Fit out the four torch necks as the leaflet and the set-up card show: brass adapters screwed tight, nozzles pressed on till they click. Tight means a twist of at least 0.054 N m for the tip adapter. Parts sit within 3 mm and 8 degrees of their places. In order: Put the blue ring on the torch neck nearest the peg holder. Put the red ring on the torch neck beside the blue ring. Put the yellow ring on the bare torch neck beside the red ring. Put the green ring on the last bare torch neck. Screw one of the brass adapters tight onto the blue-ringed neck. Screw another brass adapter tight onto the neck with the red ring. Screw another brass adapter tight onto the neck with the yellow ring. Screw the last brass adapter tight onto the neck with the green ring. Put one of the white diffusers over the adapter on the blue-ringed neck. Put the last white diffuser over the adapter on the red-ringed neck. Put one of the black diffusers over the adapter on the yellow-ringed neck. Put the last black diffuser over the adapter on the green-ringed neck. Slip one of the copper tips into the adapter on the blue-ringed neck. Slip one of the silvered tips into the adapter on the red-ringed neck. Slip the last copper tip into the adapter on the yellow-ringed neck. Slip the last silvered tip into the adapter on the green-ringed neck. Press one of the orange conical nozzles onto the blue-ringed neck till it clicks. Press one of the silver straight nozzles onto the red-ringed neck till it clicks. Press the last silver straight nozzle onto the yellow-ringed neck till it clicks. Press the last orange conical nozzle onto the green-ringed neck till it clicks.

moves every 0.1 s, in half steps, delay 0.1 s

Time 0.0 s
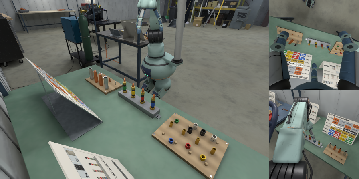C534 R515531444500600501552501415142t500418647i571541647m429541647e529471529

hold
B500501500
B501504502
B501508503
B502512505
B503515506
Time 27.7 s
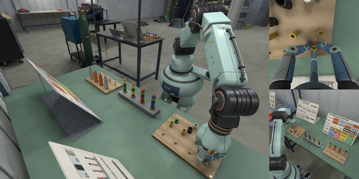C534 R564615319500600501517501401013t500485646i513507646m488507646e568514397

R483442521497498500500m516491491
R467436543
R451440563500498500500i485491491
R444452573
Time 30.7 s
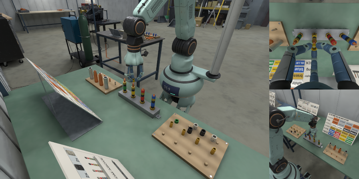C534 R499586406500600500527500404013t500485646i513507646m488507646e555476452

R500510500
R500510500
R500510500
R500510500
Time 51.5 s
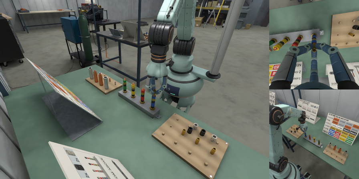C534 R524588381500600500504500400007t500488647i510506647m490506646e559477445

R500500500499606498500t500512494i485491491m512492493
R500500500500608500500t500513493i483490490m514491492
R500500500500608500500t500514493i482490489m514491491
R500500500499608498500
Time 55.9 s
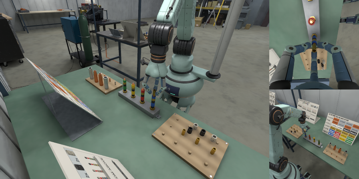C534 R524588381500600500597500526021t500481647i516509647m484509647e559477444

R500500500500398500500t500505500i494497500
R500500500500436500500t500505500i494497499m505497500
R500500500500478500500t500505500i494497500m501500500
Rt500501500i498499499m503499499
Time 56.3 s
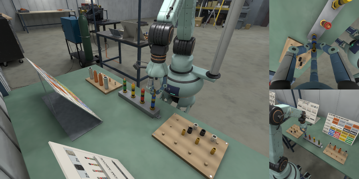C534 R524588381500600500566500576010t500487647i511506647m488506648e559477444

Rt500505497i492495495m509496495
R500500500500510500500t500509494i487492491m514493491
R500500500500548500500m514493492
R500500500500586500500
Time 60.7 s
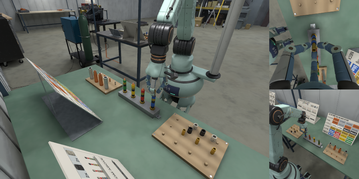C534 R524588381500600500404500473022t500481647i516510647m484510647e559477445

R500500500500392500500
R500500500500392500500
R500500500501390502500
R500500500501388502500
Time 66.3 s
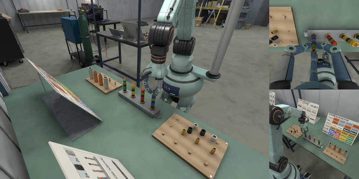C534 R524589381500600500463499593018t500482646i514508646m485508646e559477444

R500500500500390500500i501501501
R500500500500392500500m501500500
R500500500500390500500
R500500500500390500500
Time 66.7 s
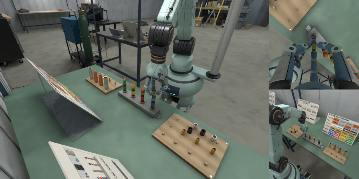C534 R524589381500600500406500535021t500482647i516510647m484509647e559477444

R500500500500390500500
R500500500501388502500
R500500500501388502500
R500500500500392500500
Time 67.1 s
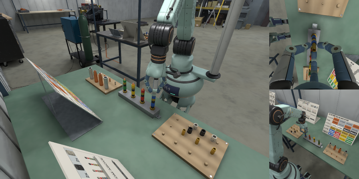C534 R524589381500600500411500453021t500482647i516510647m484509647e559477444

R500500500500392500500
R500500500501390502500
R500500500501390502500
R500500500500392500500
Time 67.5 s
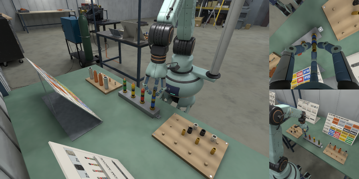C534 R524589381500600500475500403021t500482647i516510647m484509647e559477444

R500500500500390500500
R500500500501392502500
R500500500501392502500
R500500500501390502500
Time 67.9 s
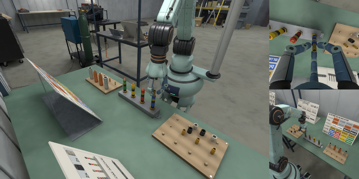C534 R524589381500600500555500417021t500482647i516510647m484509647e559477444

R500500500501392502500
R500500500500390500500
R500500500500392500500
R500500500501390502500
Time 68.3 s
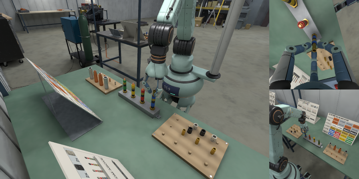C534 R524589381500600500599500485021t500482647i516510647m484509647e559477444

R500500500501392502500t500505500i495497500m505497500
R500500500500392500500
R500500500500400500500t500505500i495497500
R500500500500436500500t500505500i495497500m505497500
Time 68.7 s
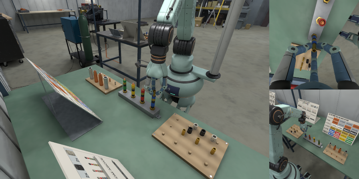C534 R524589381500600500579500562013t500486647i513508647m487507647e559477444

R500500500500476500500t500505500i495497500m501500500
Rt500501499i498499499m502500499
Rt500505497i493495495m509496495
R500502500500508500500t500509494i487492491m515492491
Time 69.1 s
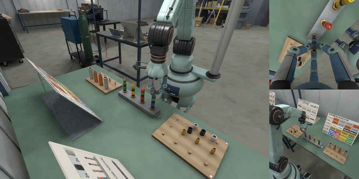C534 R524588381500600500565500576010t500488647i510506648m488506647e559477444

R500502500500546500500t500513493i484490489m518490489
R500500500500584500500
R500500500500600500500t500513493i483491489m518490489
R500498500500606500500t500515492i481490487m520489487
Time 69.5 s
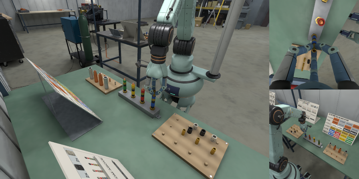C534 R524589381500600500591500542007t500489646i510505646m489505646e559477444

R500498500500606500500t500516491i479489485m522488485
R500500500500606500500t500517490i478488484m523487484
R500500500499604498500
R498498501499606498500
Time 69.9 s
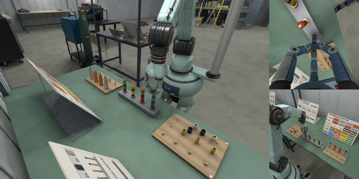C534 R524589381500600500593500464006t500489646i510505646m490505646e559477444

R498498501500604500500
R500498500500604500500
R500498500500604500500
R498498501499604498500
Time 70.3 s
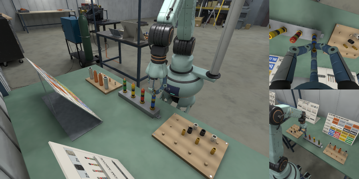C534 R524589381500600500538500408006t500489646i510505646m490505646e559477444

R497498500499604498500
R498498501500604500500
R498498501500604500500i477489484m522487484
R498498501500602500500
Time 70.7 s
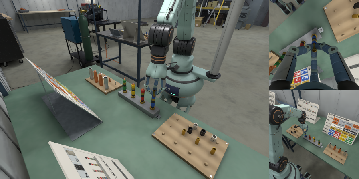C534 R524589381500600500460500408006t500489646i510505646m490506646e559477444

R498498501500576500500
R498498501500554500500
R498498501499544498500
R498498501500542500500
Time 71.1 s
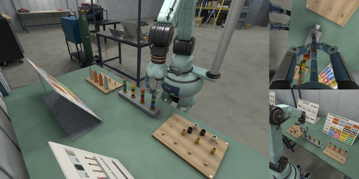C534 R524589381500600500419500442006t500489646i510505646m490505646e559477444

R498498501500540500500
R498498501500540500500i476490484m521486485
R498498501498540501500
R498498501500542500500
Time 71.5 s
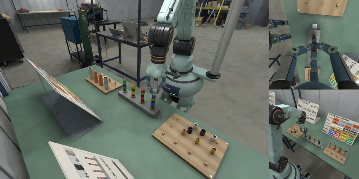C534 R524589381500600500405500470006t500489646i511504646m491506646e559477444

R498498501500542500500
R498498501500540500500i475492484m519484485
R498498501500528500500
R498498501500518500500
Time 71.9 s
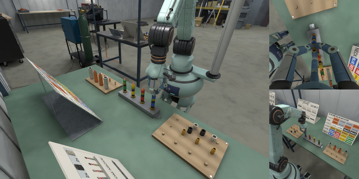C534 R524589381500600500400500499006t500489646i511503646m492507646e559477444

R498498501500514500500i474494484m517482485
R500498500500514500500
R500498500500514500500
R498498501500514500500
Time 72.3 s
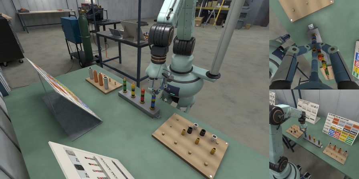C534 R524589381500600500401500511006t500489646i511503646m492507646e559477444

R498498501500514500500t501517490i473495484m517481485
R498498501500514500500
R498498501500514500500
R500500500500496500500t501517490m516480485
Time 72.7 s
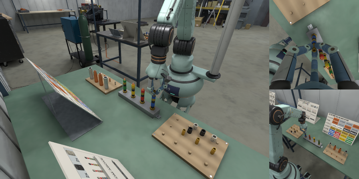C534 R524589381500600500402500521006t500489646i511503646m492507646e559477444

hold
Rt501517490i472496483
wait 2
Rt501511494i482494490m513489491
Rt500503499i495499498m503497498
Rt500498500i501501500m499501500
Rt500497500i503502500m496501500
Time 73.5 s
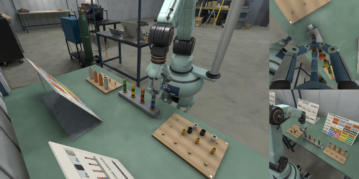C534 R524589381500600500402500518008t500488646i512503647m491507646e559477444

Rt500494500i505504500m494502500
Rt500494500i505505500m493502500
Rt500496500i503504500m495502500
hold
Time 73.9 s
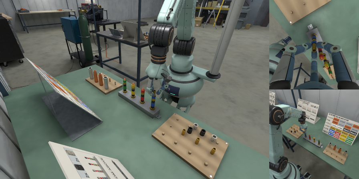C534 R524589381500600500402500518020t500482646i516507647m485509646e559477444

Ri500501500
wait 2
R500476500
R500456500500498500500
R505450494500490500500
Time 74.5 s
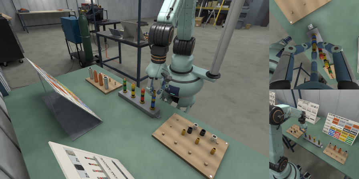C534 R524587381500600500402500518022t500481646i517509647m483510646e559477445

R511456485500480500500
R522474472500470500500
R530492462500464500500
R533508460500464500500
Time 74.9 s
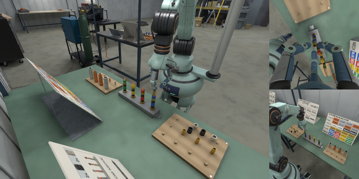C534 R527578378500600500400500504022t500481646i517509647m483510646e561475447

R533514460500464500500
R531518461500464500500
R531520461500464500500
R532522463499464498500
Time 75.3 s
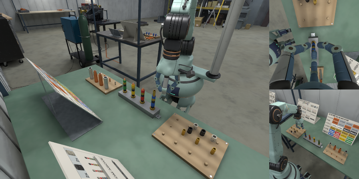C534 R534581369499600500403499477022t500481646i517509647m483510646e561478441

R531524464499466498500
R529526465500464500500
R528526463500464500500
R529528465499466498500
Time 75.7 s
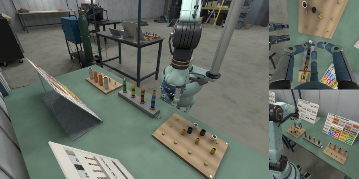C534 R541586361500600501413500451022t500481646i517509647m483510646e561481434

R529530468499464498500
R528530466500464500500
R526532467498466501500
R526534467498464501500
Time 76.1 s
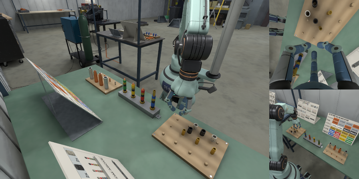C534 R547593354500600501430501429022t500481646i517509647m483510646e562485426

R524536471500464500500
R522540475500464500500
R517542479499466498500
R509538489499478498500
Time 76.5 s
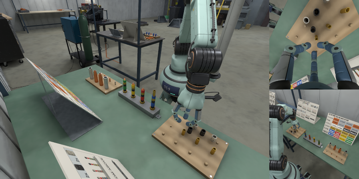C534 R552601347500600501451500413022t500481646i517509647m483510646e563490419

R504530495500490500500
R502516499
R500506500
hold
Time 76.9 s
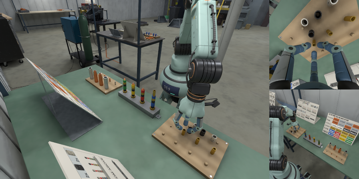C534 R554607345500600501461501408022t500481646i517509647m483510646e563494415

hold
hold
R501512502
R500522503498498501500
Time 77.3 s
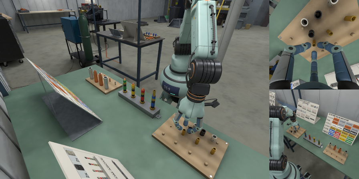C534 R554608345500600500461500408022t500481646i517509647m483510646e563494415

R500528503
R501526502t500504500i495498500m504498500
R500516500
R500506500t500504500
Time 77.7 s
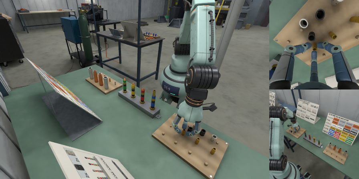C534 R554613346500600500462500408019t500483646i515508647m484509646e563496413

Rt500504500i495497500m504498500
Rt500504500i495497500m504498500
Rt500504500m504498500
Rt500501500i498499499m500499500
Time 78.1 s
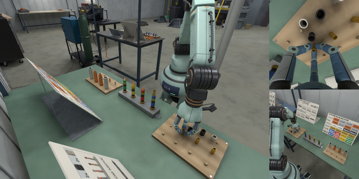C534 R554614346500600500462500408010t500487647i511506647m488507647e562496413

Rt500504498i493496496m505497497
Rt500508496i488493493m510494494
Rt500511494i485491491m514492491
Ri486492491m513492492
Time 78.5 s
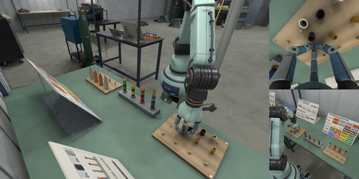C534 R554614346500600500462500408008t500488646i510506647m489507646e562496413

hold
hold
R500476500
R498450501i487493492
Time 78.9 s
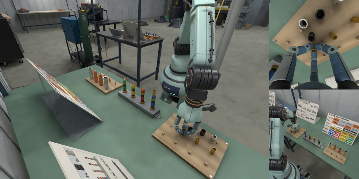C534 R554613346500600500462500408007t500488646i509505646m489507646e562496413

R496430505500494500500
R489418512502486499500t500508496i490494494m511493494
R473414528502480499500t500507497i491495495m509494495
R457418547500476500500t500508496i489494494m511493494
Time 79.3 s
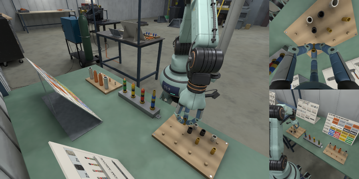C534 R552597348500600500469500405007t500488646i509505646m489507646e563490420

R446430562500474500500t500509495i488494493m512492493
R441442568503472500500t500510494i487493492m513492492
R436454572503472500500
R432462577501474502500t500510495
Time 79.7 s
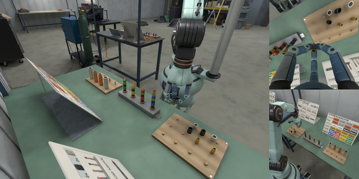C534 R540582362500600500489500401007t500488646i509505646m489506646e562481434

R430470581501474502500
R430478581503474500500
R425488582503474500500
R429500579501474502500
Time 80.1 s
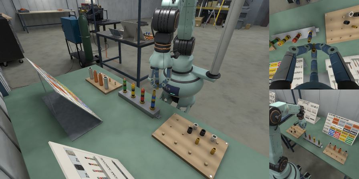C534 R525576379501600499509499400007t500488646i509505646m489506646e561475447

R437518571501476502500
R451532556501480502500
R472536529501486502500
R491530509
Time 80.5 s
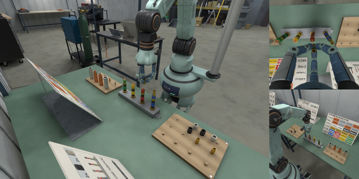C534 R512581393501600499525499403007t500488646i509505646m489506646e560474452

R500520500t500508496i490495494m510493494
R500508500t500507497i492496495m508494495
R500502500501500502500
R500500500
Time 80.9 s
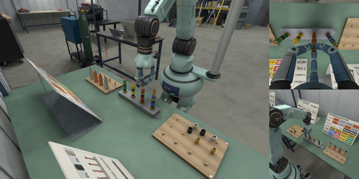C534 R512584394500600500527500404008t500488646i509505646m489506646e558475451

hold
hold
R500502500
R500506500
R500510500
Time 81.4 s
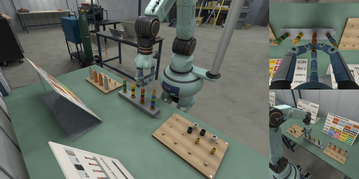C534 R512585393500600500527500404008t500488646i509505646m489506646e558475450

R500512500
R500512500
R502510499
R502510499
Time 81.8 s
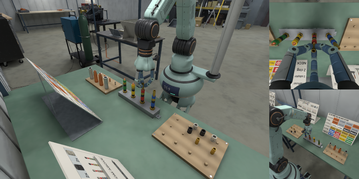C534 R512587393500600500527500404008t500488646i509505646m489506646e557476449

R503508500
hold
hold
R500502500499542498500
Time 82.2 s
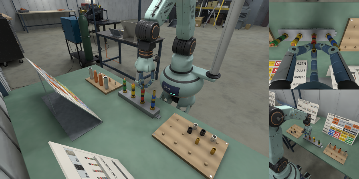C534 R512588393500600500527500404008t500488646i510505646m489506646e557476449

R498502501499584498500t500509495i489495494m511493494
R498502501500600500500t500510494i487494493m512492492
R498502501500602500500t500511494i485493492m514490492
R498502501499598498500t500511494i484492491m514489491
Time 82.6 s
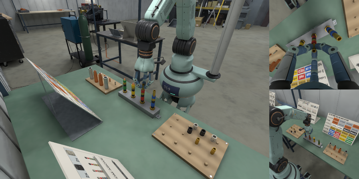C534 R512588393499600500467500406007t500489645i510505646m490507645e557476449

R498502501499600498500
R498502501499602498500
R498502501499600498500
R497502502500602500500
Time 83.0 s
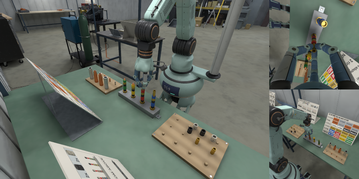C534 R512588393500600499411500454007t500489645i510505646m490507645e557476449

R498502501500602500500
R498502501499602498500
R500502503499600498500
R500502503500602500500
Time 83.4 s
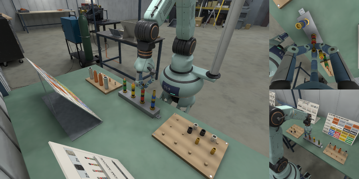C534 R512588393500600500405500530007t500488646i510504646m491506645e557476449

R500502500500598500500
R500502500500600500500i484495491m512490492
R500502500499602498500
R500502500499602498500
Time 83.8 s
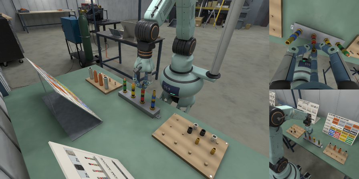C534 R512588393500600500451500587007t500488646i509504646m490506645e557476449

R500502500500602500500
R500502500500600500500
R500502500500594500500t500509496i488495494m510492494
R500502500500562500500t500503498i496498498m504497498
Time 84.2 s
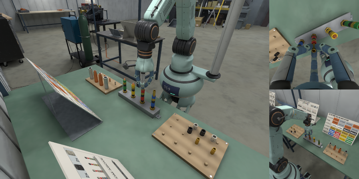C534 R512588394500600500525500597007t500488646i509505646m490506645e557476449

R500502500500520500500t500499500i501500500m499500500
R500502500500460500500t500497500i503502500m497501500
R500502500500412500500t500496500i503502500m497502500
R500500500500394500500
